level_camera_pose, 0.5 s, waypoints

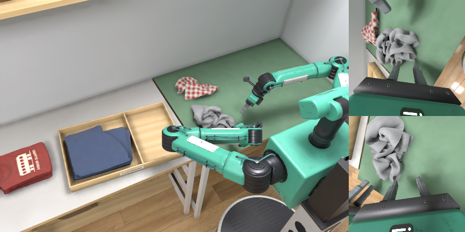R 411 1286 1141, -38 92 -6, 48 25 84, 52. L 326 1312 989, -32 73 60, 40 68 -61, 36. Base. Camera 2166, 2 76 64, 100 -3 0
R603821535462592494548525584052 L582828497468573560540568439036 B500500500

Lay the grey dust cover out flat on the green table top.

L583830497465571562535571438036
